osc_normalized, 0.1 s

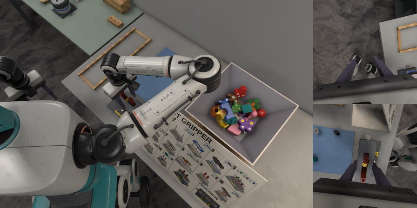R 322 -216 101, 0 0 -100, -72 69 0, 58. L 319 140 119, 0 0 -100, 67 -74 0, 70. Base. Camera -83 -388 900, 42 5 -90, -2 -100 -7

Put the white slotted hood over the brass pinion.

[0.001, 0.001, 0.008, 0.000, 0.000, 0.000, -0.09, 0.000, 0.000, 0.000, 0.000, 0.000, 0.000, -0.09, 0.000, 0.000, 0.000]
